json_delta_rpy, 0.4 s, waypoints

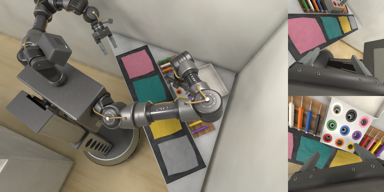R 422 -387 951, 0 0 -100, 0 -100 0, 110. L 387 54 1026, -29 -71 -64, -83 -15 54, 102. Base. Camera -15 -518 1969, 26 24 -93, 56 -83 -6

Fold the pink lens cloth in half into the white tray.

{"right": {"position": {"x": 1.9, "y": 35.0, "z": -1.3}, "rotation": {"roll": 0.0, "pitch": 0.0, "yaw": 6.9}, "grip": 0.48}, "left": {"position": {"x": 13.5, "y": -5.9, "z": -11.7}, "rotation": {"roll": 4.2, "pitch": -5.8, "yaw": -7.2}, "grip": 0.41}}
